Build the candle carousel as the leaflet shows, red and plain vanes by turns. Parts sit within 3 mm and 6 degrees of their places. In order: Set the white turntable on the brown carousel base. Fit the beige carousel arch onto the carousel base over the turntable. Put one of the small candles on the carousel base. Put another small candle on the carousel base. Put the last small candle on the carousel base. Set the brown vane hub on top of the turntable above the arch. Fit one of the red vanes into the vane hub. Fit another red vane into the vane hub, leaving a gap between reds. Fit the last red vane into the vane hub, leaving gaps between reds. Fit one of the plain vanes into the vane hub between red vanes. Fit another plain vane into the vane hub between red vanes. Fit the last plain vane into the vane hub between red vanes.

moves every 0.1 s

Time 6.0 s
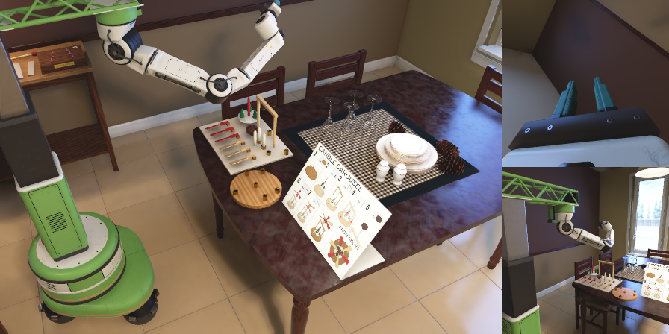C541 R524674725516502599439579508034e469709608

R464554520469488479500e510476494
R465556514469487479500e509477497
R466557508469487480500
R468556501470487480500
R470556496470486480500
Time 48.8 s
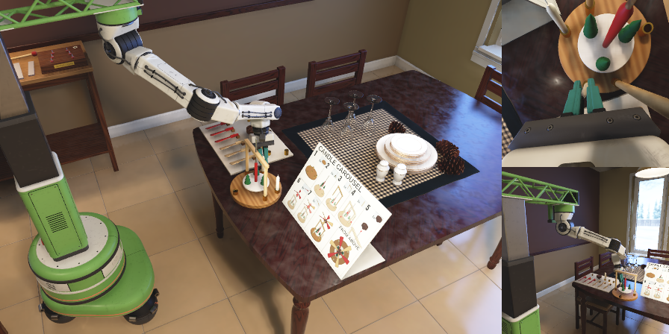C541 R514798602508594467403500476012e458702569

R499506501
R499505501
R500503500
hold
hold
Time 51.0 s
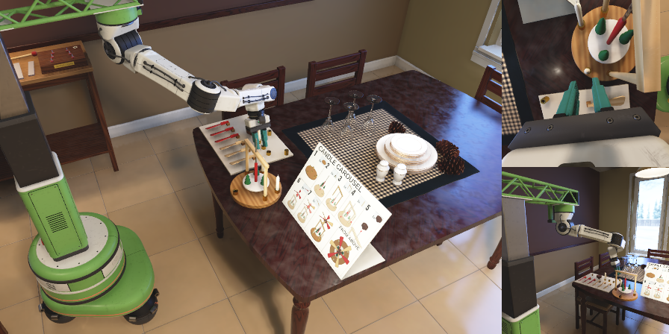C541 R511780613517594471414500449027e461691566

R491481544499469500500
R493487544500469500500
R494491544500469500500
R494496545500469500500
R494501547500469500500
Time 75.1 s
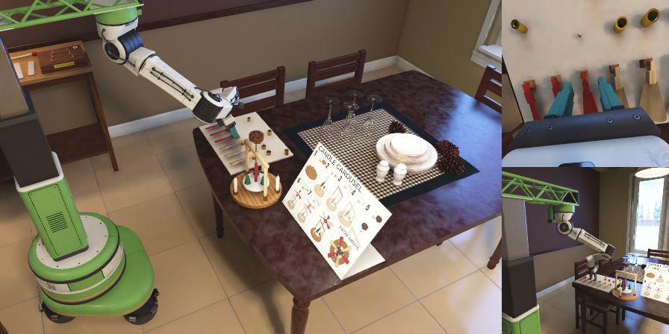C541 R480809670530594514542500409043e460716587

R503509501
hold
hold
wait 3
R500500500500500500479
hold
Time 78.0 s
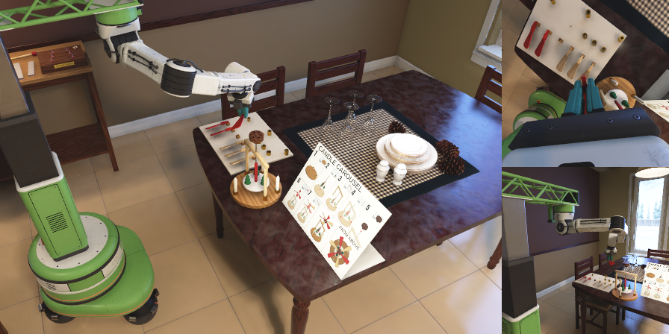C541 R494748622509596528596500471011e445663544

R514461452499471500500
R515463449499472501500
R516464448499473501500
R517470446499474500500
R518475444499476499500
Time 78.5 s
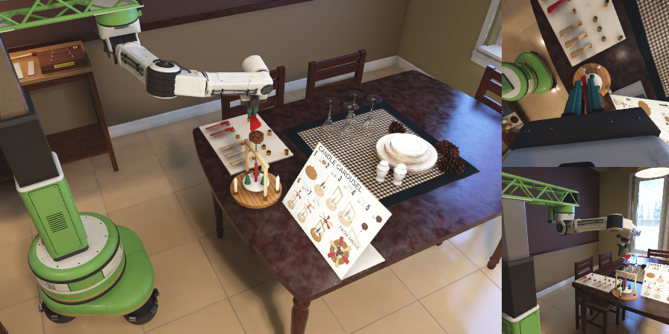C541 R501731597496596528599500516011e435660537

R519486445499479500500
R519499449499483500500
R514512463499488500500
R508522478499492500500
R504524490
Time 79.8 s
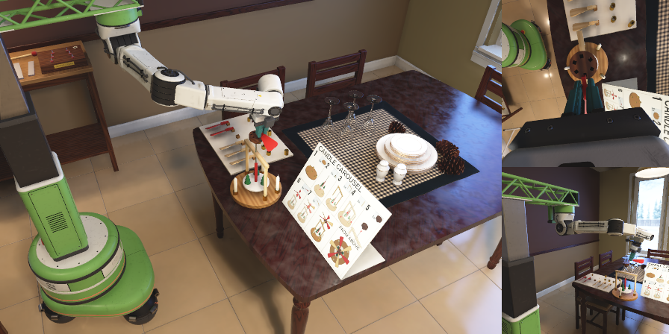C541 R509738574489596525590500543011e437667538

R500504502
R500505502
R500505501
R499506501
R499506500
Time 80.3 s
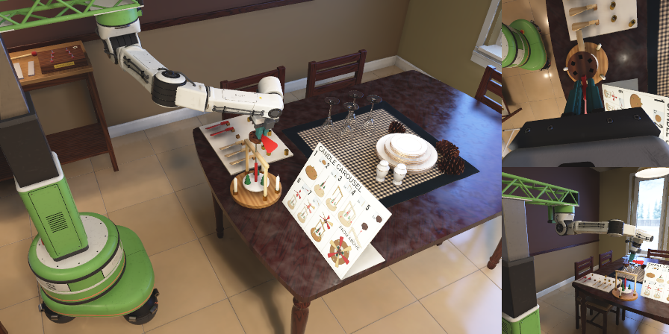C541 R509740575489596524590500543011e437669539

R500505500
R500505500501500501500
R500506500
R500506499501501501500
R500504499
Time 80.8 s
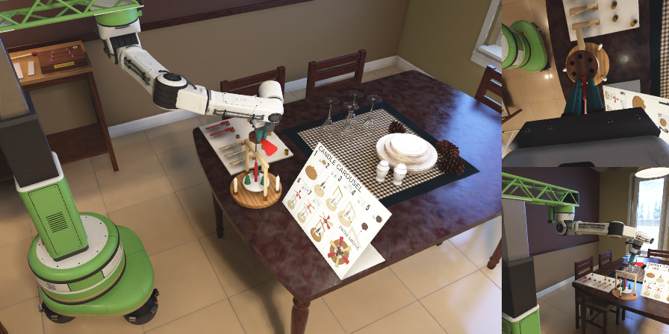C541 R509744575487596526590500543011e438671539

R500502500501500500500
hold
hold
R500499500500500500510
hold
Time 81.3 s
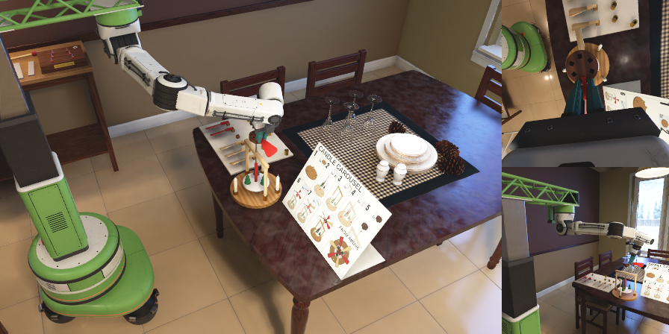C541 R509744575487596527590500543011e438672539

hold
R499500500
hold
hold
hold
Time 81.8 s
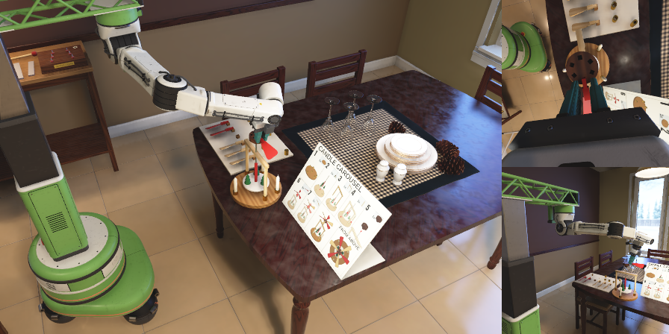C541 R509744574487596527590500543021e438672539

hold
R500488500
R499477502
R496473510500502500500
R491477520500504500500
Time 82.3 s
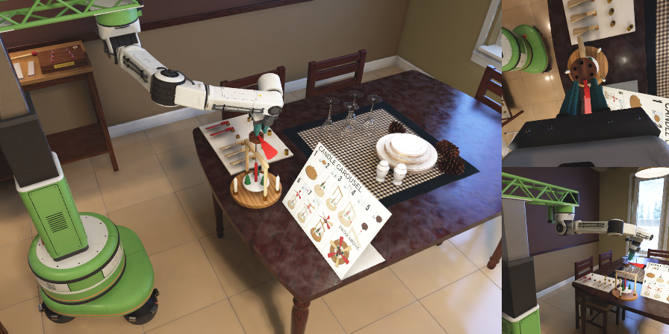C541 R508737576488596527591500542021e437668538

R485486535500509500500
R480496547501514500500
R478510553501519501500
R479519553501521501500
R480526553501524500500
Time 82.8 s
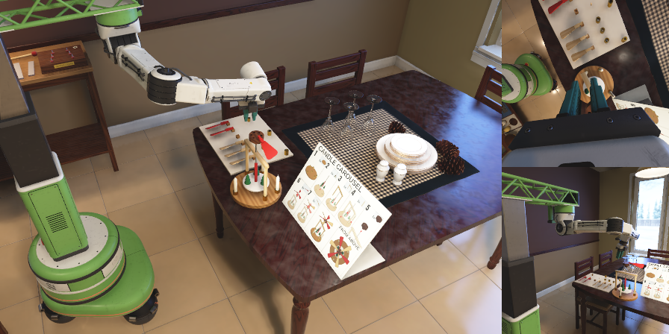C541 R498739603496595530599500512021e435666537

R481529551501526500500
R480531549501527500500
R481532548501528500500
R481530546501528500500
R482529544501527500500e528507523
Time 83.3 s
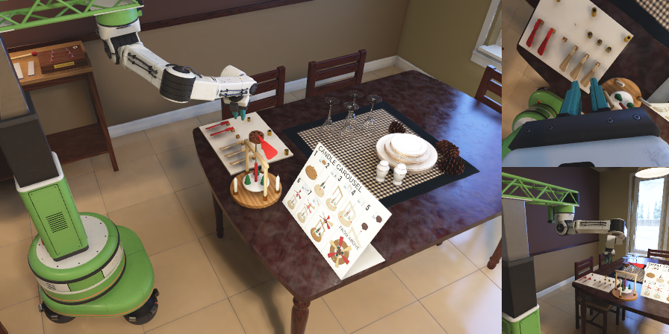C541 R488755628511595529593500464021e443668543

R482528543501526499500
R482527544501526499500e528528529
R481527545500526500500e527540533
R481529546500526500500
R481529548500525499500
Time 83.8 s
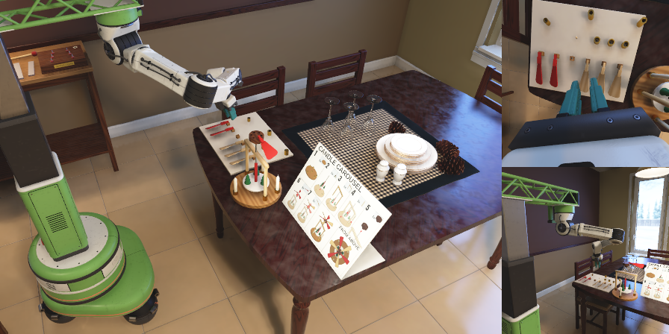C541 R478771653524595522567500426021e458684560

R481530548500523499500
R481531548500520499500
R482533547500517500500
R486535543501511500500
R492537535
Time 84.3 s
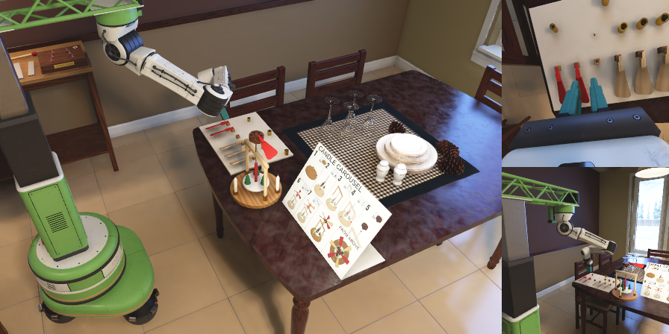C541 R470789677529594514543500410021e464709587

R499534524
R504528513
R504518504
R502507501
hold
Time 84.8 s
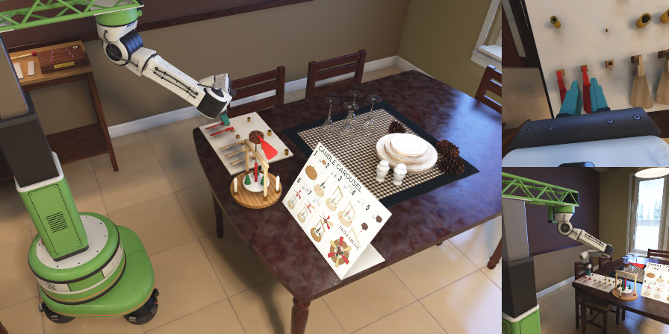C541 R471799682530594515543500410021e463717595

R500499500
hold
R502504500
R504512501
R505518503
R506520503499501500500
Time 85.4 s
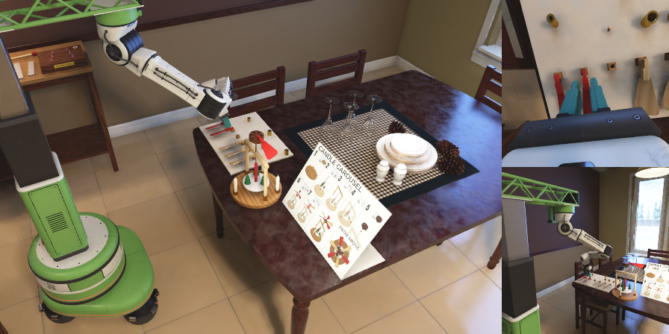C541 R472804683529594515543500410021e462718597

R506519503
R506517502
R504511501
R502505501
hold
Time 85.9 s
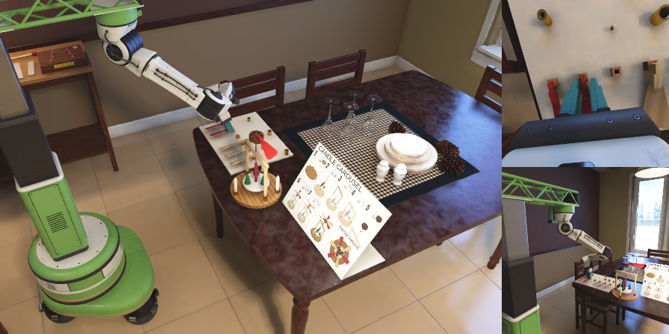C541 R475811684530595514542500409021e461721600

hold
R499499500501500500479
hold
hold
hold
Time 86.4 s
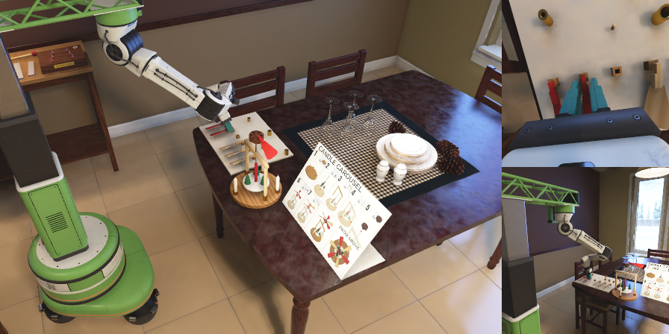C541 R474811684530594514542500409019e460722599

hold
hold
hold
hold
R500490500
R501479499
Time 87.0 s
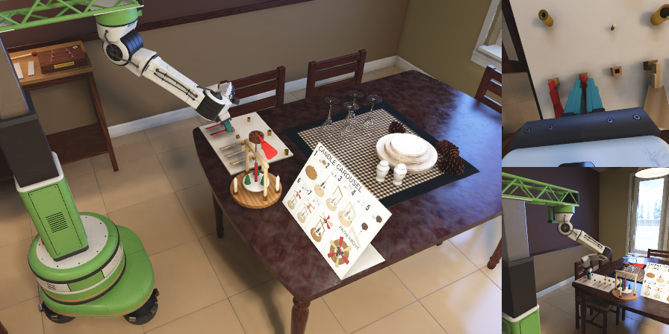C541 R474810684530594514542500409011e461721599

R502468495500505500500
R504461490499510500500
R508454480499518500500
R513451469500524501500
R515453461500529501500
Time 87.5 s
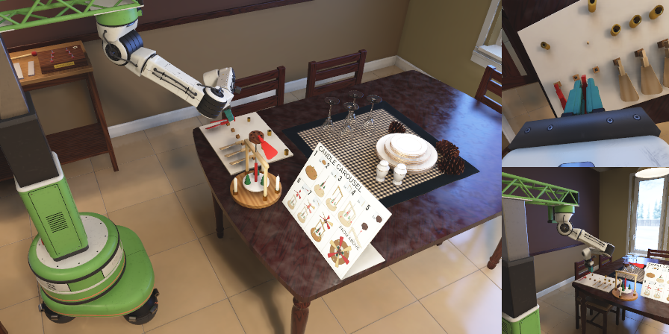C541 R478788676532595507520501402011e463714591

R516456459499531501500
R515460461499532501500
R515463462500532501500
R514465463500532501500e499488483
R513466464500532501500e505474485
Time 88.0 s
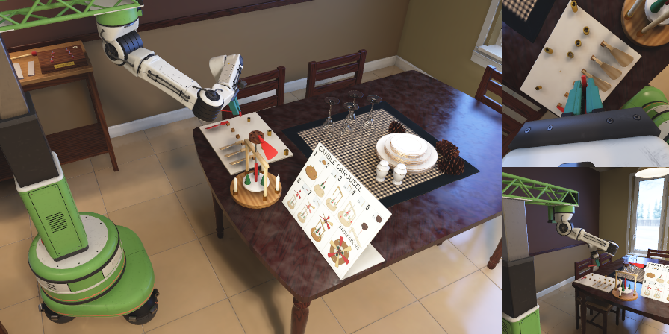C541 R485767655529595489463501407011e461708579

R512467466500532501500e510460486
R512467466500532501500e511451487
R512468467500532501500e508451486
R512468467500532501500e503456485
R512468467501532501500e498465485
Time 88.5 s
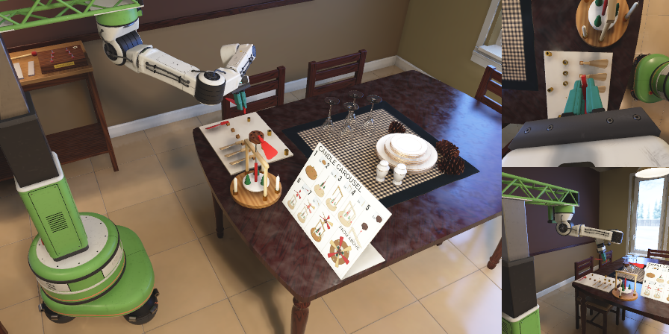C541 R492750637517596476417500444011e465685571

R512469466501532500500e495466484
R512469465501532500500e492468482
R513469464500531500500e492467483
R515470462501531501500
R516471460501531500500e488477484
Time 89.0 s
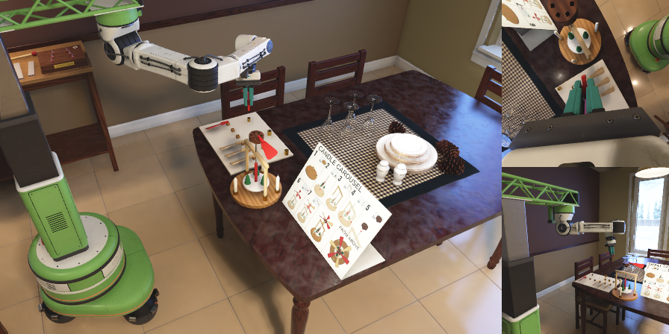C541 R499733618500596472400500499011e461669561

R518475454501532500500e486470484
R520482450500531500500e485474484
R520495451500526500500
R518508457500521500500
R512520470500515499500
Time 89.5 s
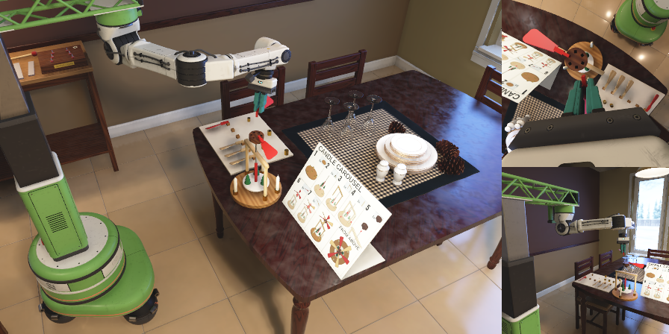C541 R508727596487596476411499545011e454661554

R507525483500510499500
R502524494500505499500
R501518498500502500500
R500510500
hold
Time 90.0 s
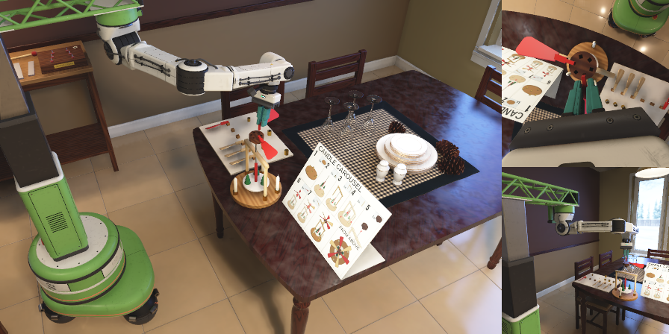C541 R510738589485596478418500557011e454667553

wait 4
R499500501
hold
hold
hold
R500501499
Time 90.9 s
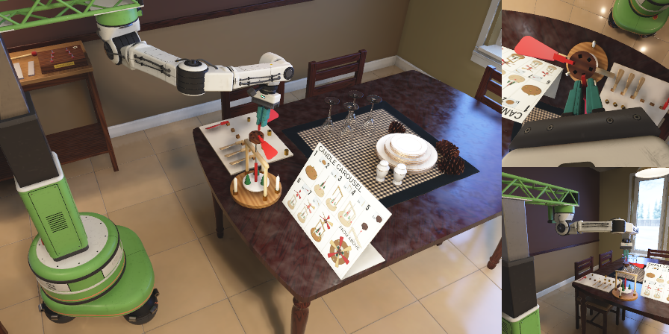C541 R510738589485596478418500557011e454667553

R500503498
R500504498
R500505499
R500506500
R500506500
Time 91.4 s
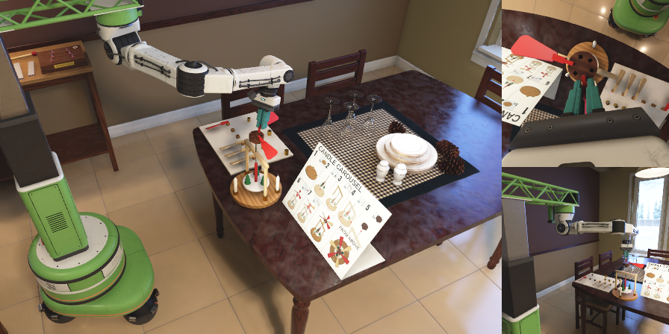C541 R510740589485596478418500557011e454669553

R500505501
R500505501499500500500
R500505501
R500505501499500501500
R500504501499500501500
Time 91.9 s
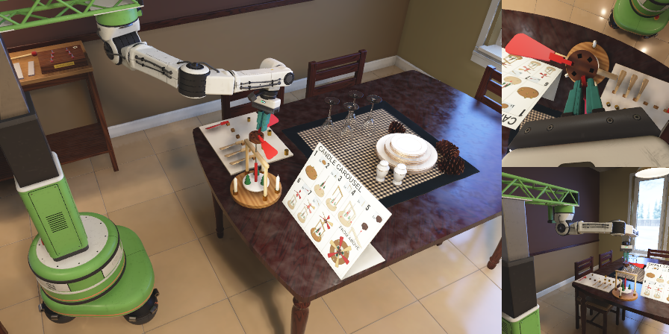C541 R510744589484596477418500557011e455670554

R500503501
hold
hold
R500500500500500500510
hold
hold
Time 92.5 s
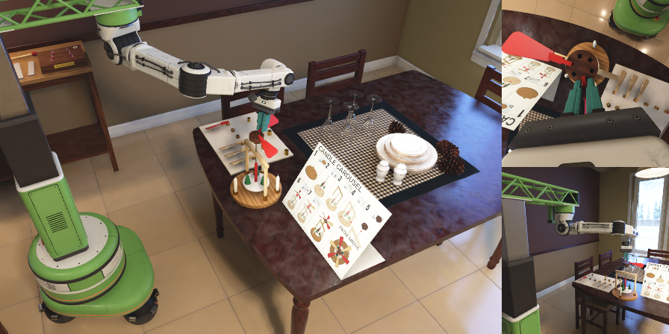C541 R510744589484596476418500557011e455670555

hold
hold
hold
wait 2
R500488501
R499477502500498500500
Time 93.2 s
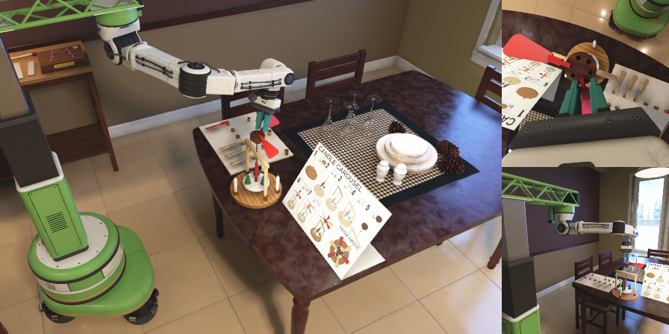C541 R510743589484596477418500557021e455670554

R496470507500494500500
R491472514499490500500
R484478528499485500500
R477488540500479500500
R473499547500474501500e509499511
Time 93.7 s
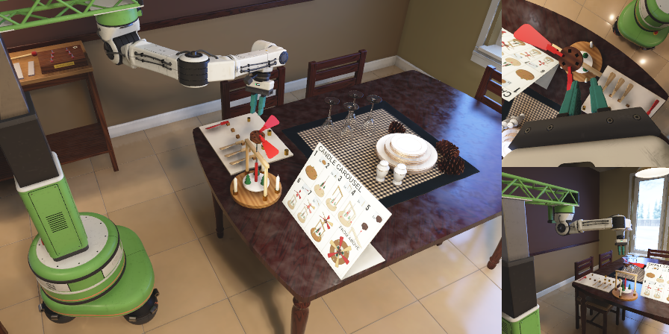C541 R504731601490596473407501536021e456661556

R472507548499472501500
R474512547499471500500
R476515544500470500500
R478517542500470500500
R479519540500470500500
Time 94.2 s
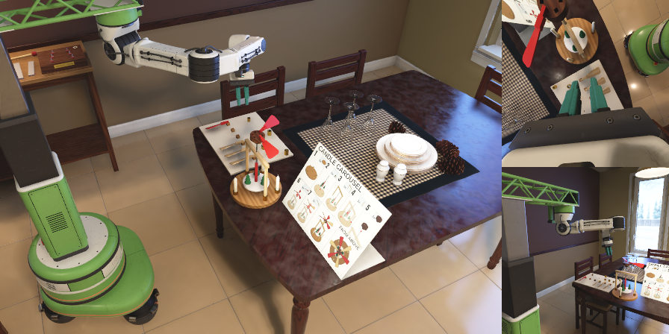C541 R491737625506595470401501483021e463663566

R480520539500470500500
R480520537499470500500
R481521537499470500500
R482522537500470500500
R483524537500470500500
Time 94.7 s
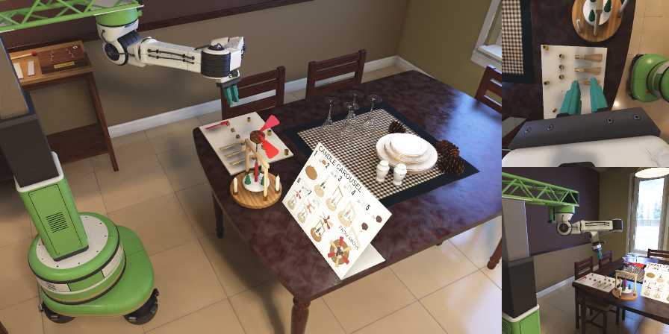C541 R481748645521595477426500433021e471668580

R483525536500470500500
R483526537500470500500
R483527537500470500500
R483529538500470499500
R483530538500470499500
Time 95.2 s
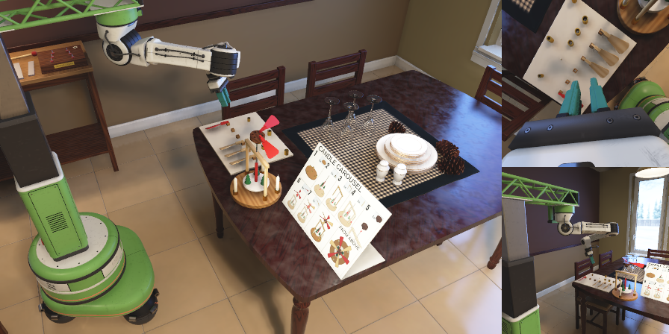C541 R472763665531595491472500404021e476676597

R483532540501469500500
R483535542501470500500
R483539542500471499500
R486542541500473499500
R491543536501477500500
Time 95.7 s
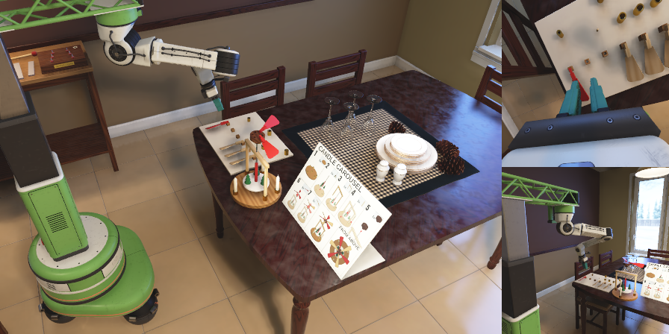C541 R464781685533594507521499402021e477687617

R497542529501482500500
R502535517500489500500
R505525508
R504513502501499500500
hold
